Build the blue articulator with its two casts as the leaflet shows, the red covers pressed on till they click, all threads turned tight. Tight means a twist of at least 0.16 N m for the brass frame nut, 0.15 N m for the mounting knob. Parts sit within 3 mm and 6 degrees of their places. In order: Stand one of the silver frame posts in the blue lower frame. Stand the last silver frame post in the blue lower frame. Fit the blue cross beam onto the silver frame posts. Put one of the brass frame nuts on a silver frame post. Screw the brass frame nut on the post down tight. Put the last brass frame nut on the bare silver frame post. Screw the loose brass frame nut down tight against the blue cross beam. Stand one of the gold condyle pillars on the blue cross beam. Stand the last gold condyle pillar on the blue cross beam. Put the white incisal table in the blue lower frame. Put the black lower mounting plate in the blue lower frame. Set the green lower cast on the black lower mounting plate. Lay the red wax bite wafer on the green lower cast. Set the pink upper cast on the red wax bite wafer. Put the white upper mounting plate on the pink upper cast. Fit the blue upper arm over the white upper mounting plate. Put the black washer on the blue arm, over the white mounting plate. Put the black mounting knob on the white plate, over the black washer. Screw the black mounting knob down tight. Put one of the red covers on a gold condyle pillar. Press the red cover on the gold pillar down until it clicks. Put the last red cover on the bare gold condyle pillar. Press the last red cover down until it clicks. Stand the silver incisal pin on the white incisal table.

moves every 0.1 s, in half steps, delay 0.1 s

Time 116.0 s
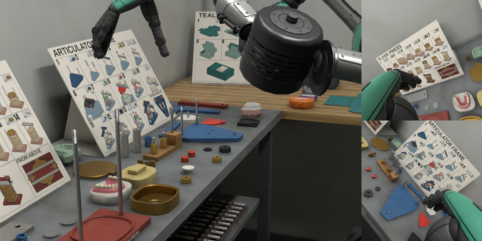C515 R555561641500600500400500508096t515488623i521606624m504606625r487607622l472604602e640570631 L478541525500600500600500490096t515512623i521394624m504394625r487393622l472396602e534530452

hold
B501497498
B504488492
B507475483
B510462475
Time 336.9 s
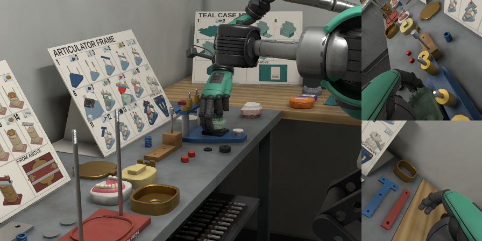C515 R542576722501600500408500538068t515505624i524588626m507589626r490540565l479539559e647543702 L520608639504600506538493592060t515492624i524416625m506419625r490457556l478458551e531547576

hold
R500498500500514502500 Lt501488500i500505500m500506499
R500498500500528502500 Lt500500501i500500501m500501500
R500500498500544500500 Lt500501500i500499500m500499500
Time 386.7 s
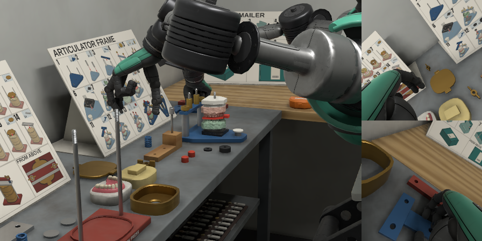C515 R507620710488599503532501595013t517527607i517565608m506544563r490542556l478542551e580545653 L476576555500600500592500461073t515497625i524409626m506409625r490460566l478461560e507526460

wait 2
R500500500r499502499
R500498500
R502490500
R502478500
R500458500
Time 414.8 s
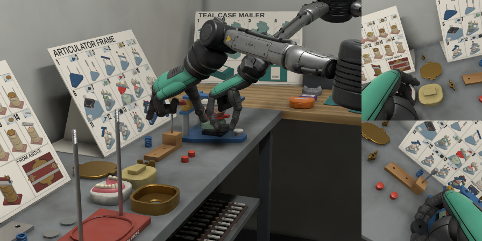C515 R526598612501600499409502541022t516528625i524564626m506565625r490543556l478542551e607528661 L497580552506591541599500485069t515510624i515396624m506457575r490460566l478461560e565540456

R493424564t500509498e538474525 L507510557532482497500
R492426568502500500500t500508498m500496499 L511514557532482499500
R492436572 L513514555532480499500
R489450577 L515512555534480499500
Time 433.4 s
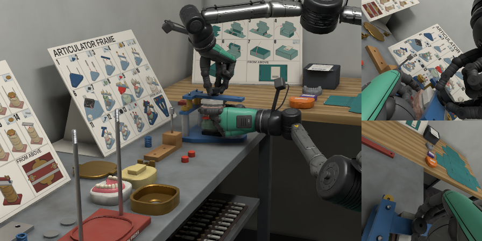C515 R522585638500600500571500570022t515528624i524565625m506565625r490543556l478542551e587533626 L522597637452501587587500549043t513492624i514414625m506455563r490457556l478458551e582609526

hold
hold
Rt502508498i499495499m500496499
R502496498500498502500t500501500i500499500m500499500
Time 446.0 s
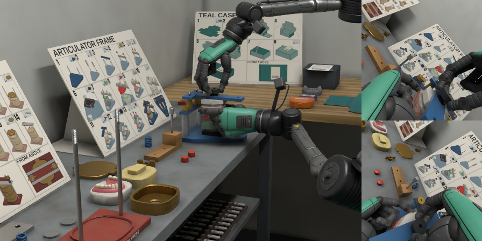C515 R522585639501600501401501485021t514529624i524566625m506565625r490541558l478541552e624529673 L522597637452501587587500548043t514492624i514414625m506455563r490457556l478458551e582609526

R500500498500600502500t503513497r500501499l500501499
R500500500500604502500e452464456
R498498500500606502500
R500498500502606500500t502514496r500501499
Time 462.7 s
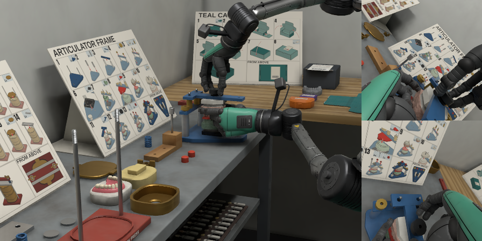C515 R522585638500600500452500588040t514519624i524574626m506574625r490540562l479540558e607525660 L522597637451501587587500549043t514492625i514414626m506455563r490457556l478458551e582608526

Rl500500501
Rr500501501 L500498500500504500500
Rr500501501 L498498500500506500500
hold
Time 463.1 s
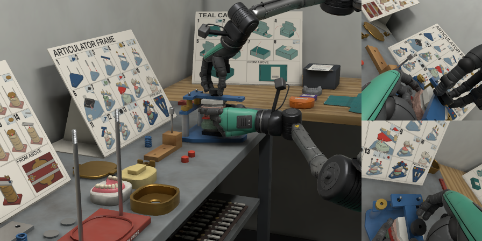C515 R522585638500600500452500588040t515519624i524574626m506574625r490540565l479539559e607525660 L522597637453501588588500547043t514492625i514414626m506455563r490457556l478458551e581608525

hold
hold
Rt500495500i500505500m500505500 L500500500t502490500i501509500
L500502500t500501500i500501500
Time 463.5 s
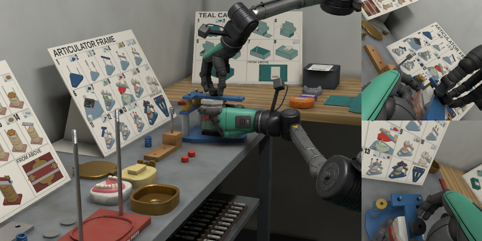C515 R522585638500600500452500588042t515518624i524575626m506575626r490540566l479539559e607525660 L522597637454501589589500546043t514493625i514414626m506455563r490457556l478458551e581608525

L500502500i500499500
Ri500502500m500502500 Lt500501500i500498500
Lt500501500i500498500
Lt500502500i500497500
Lt500509500i500492500m500501504r500502503l500501503
L502500498t500511500i500489500m500502507r500503504
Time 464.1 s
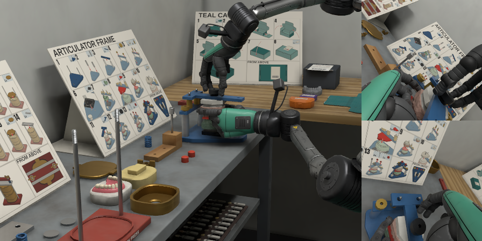C515 R522585638500600500452500588050t515514624i524580626m506580626r490540566l479539559e607525660 L522598637454501589589500546051t514497625i514408626m506455563r490457556l478458551e581608525

L504500494i501492500m500502507r500502506l501502506
L507500487m500501507l500501503
L517498467m500500505l501502503
L527498446r500500502l501501503
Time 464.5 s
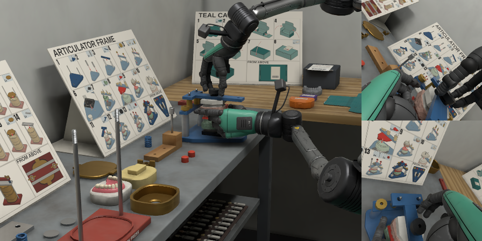C515 R522585638500600500452500588050t515514624i524580626m506580626r490540566l479539559e607525660 L524598634454501589589500546063t514506625i515400626m506457572r490459562l478460556e582610521

L536498429i500499500r500500502
L535498421m500500501r500500502e535522423
L509492414r500500502l500500501e527514420
R500496498 L479488414e520506423
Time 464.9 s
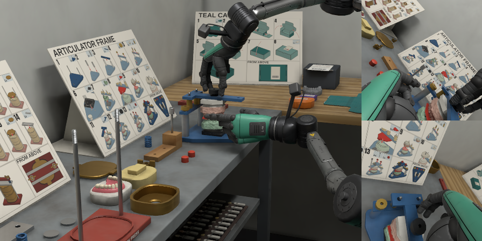C515 R522585638500600500452500588050t515514624i524580626m506580626r490540566l479539559e607525660 L529597618454501589589500546063t514506625i515399625m506457574r490459565l479461559e588613506

R499478494500498500500 L461484414l500500501e532506430
R493462485500494500500 L461482418e547510444
R483462458502484500500 L473474438500498502500e543510469
R474478432502474500500 L484466456500494502500e521504486
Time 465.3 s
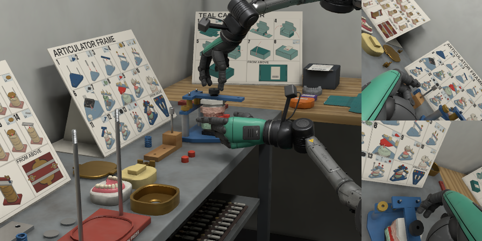C515 R520580635500600500447500585050t515514624i524580626m506580626r490540566l479539559e606523658 L522594602454501589589500546063t514506624i515400625m506457574r490459566l479461560e595615495

R465508417500468500500 L478464450500488500500
R463534415500468500500e465514463 L470470429500482500500
R465550415500468500500e465522463 L463476415502478500500
R467552417500468500500e463524459 L462478408502476500500
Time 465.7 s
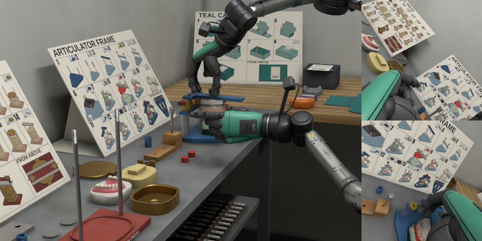C515 R513584617500600501429500571050t515514624i524580626m506580626r490540566l479539559e599525650 L516587588444501583583500556063t514506624i515400625m506457574r490459566l479461560e596614489

R467556419500470500500e467528459 L462480406500476500500
R467558419500470502500e467532457 L462482406500476500500
R467556421500470502500e470532455 L460480408500476502500
R468554423500470500500 L460480408500476502500
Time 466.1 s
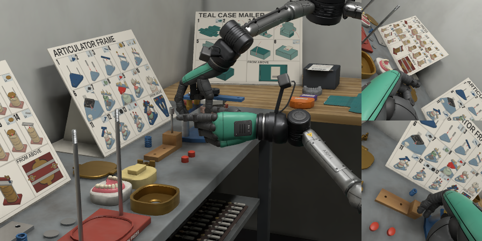C515 R506596600500600501416500554050t515514624i524580626m506580626r490540566l479539559e592531640 L508584568431501572572500569063t514506624i515400625m506457574r490459566l479461560e598611481

R471544433500474500500 L462478406500476500500e503488470
R478534450498480502500 L462480406500476500500e501486470
R488518473 L462480408502476500500e500486474
L463482413502476500500e500488480
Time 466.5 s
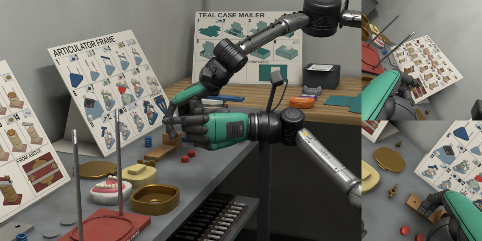C515 R502604589500600500409500541050t515514624i524580626m506580626r490540566l479539559e589537633 L499580548420501560560500580063t514506624i515400625m506457574r490459566l479461560e598608475

L468482425500480500500e499490484
L477488442500484500500e499494490
L487494469
R500500500 L495498490500496500500
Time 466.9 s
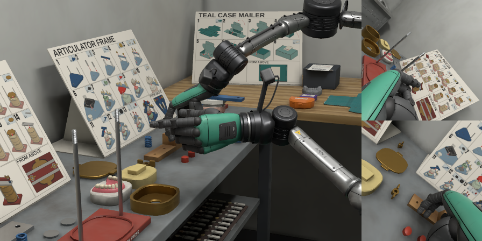C515 R502603589500600500409500541050t515514624i524580626m506580626r490540566l479539559e589537633 L494577535414501551551500586063t514506624i515400625m506457574r490459566l479461560e598607472

hold
hold
hold
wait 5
R500518504t500506500i500494500m500494500
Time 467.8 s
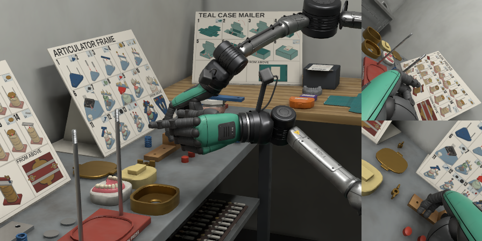C515 R502604589500600500409500541050t515514624i524580626m506580626r490540566l479539559e589537633 L494577535414501550550500586063t514506624i515400625m506457574r490459566l479461560e598607472

R499538506498500498500t500512500i500489500m500488500
R500548504t500512500i500488500m500488500
R500546500t500511500i500487500m500487500
R502534498t500510500i500488500m500488500
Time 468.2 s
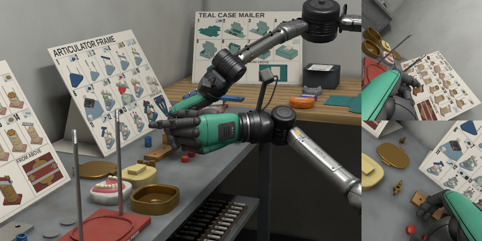C515 R502610590501600499409501542031t515524624i524570626m506570626r490540566l479539559e588540633 L494577535414501550550500586063t514506624i515400625m506457574r490459566l479461560e598607472

R502520500t500509500i500494500m500494500
R500510500t500503500i500495500m500495500
R500506500m500499499
Rt500504498i499495498m500496498
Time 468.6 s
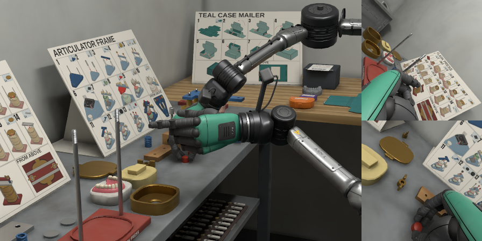C515 R502615590501600499409501542013t515532625i524560626m506560626r490540566l479539559e588543633 L494577535414501550550500586063t514506624i515400625m506457574r490459566l479461560e598607472

Rt501511496i499494497m500494497r500500497l500500497
Rt502514495i499493497m500494497l501500497
Ri499494498
Rr500500497l501501498
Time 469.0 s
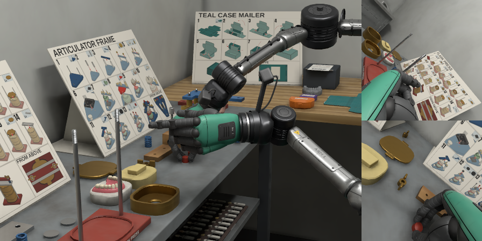C515 R502615590501600499409501542010t515533624i524558625m506558625r490540563l479539557e588543633 L494577535414501550550500586063t514506624i515400625m506457574r490459566l479461560e598607472

Rt501512496l500500498
Ri498493498r500500497l500500498
Rr500500497l500500498
hold
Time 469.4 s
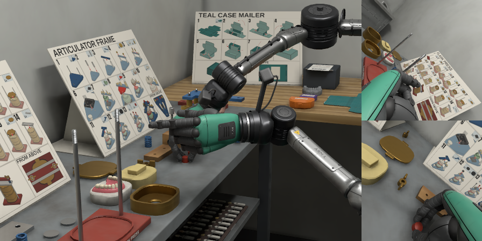C515 R502615590501600499409501542010t515533624i524559625m506558624r491540560l479540554e588543633 L494577535414501550550500586063t514506624i515400625m506457574r490459566l479461560e598607472

Rm500494498r500501497l500501498
hold
R500498500
R500494500r499501499l500501499
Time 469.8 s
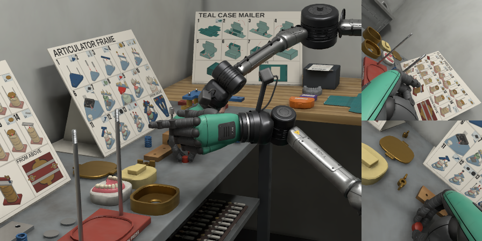C515 R502615590501600499409501542010t515533624i524559625m507558625r491541557l479541552e588543633 L494577535414501550550500586063t514506624i515400625m506457574r490459566l479461560e598607472

R500486500
R500478500e504480502
R502464502r500502499
R502450504
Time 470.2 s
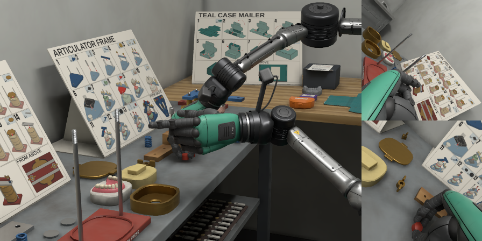C515 R502612590501600499409501542010t515533624i524559625m507558625r490542556l478542551e588540633 L494577535414501550550500586063t514506624i515400625m506457574r490459566l479461560e598607472

R502438522
R504430543
R506434567
R507440579e532470555
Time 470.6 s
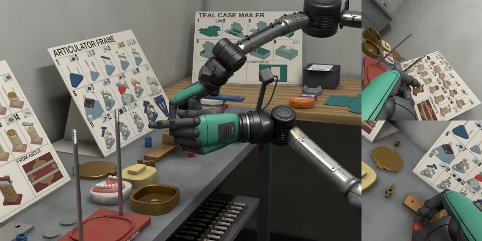C515 R502599596500600499409501541010t515533624i524559625m507558625r490543556l478542551e592534640 L494577535414501550550500586063t514506624i515400625m506457574r490459566l479461560e598607472

R509446587e535470555
R509448589502500500500e536474551
R508452593e536482549
R508456593e538488547
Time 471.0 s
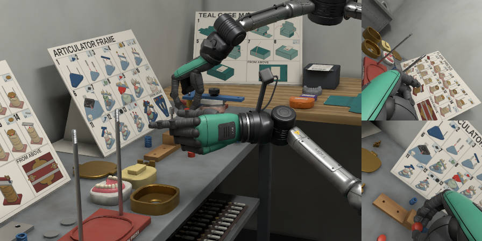C515 R504588614500600500409500541010t515533624i524559625m507558625r490543556l478542551e599529651 L494577535414501550550500586063t514506624i515400625m506457574r490459566l479461560e598607472

R508460593e537492543
R508466591e533492537
R508480577502500500500e528498530
R505492561e520500522
